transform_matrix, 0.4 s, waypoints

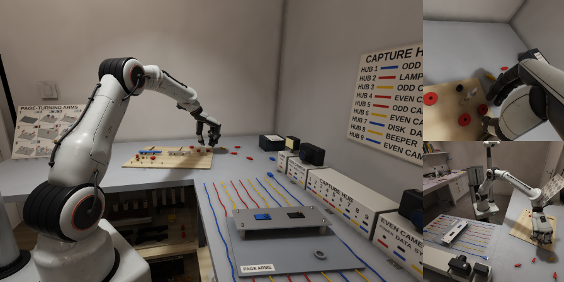R 767 241 61, -1 0 -100, 98 -20 -1, 33, tips 21 40 176, 33 94 178, 9 94 178, -14 57 94, -30 56 85. Base. Camera -17 -500 380, 71 65 -27, 67 -74 0
matrix: 0.201 0.980 -0.011 0.767 0.980 -0.201 0.000 0.241 -0.002 -0.011 -1.000 0.061; gripper: 0.033; thumb: 0.021 0.040 0.176; index: 0.033 0.094 0.178; middle: 0.009 0.094 0.178; ring: -0.014 0.057 0.094; little: -0.030 0.056 0.085
base: 0.000 0.000 0.000

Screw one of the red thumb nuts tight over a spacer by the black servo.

matrix: 0.201 0.980 -0.011 0.773 0.980 -0.201 0.000 0.246 -0.002 -0.011 -1.000 0.038; gripper: 0.034; thumb: 0.021 0.039 0.176
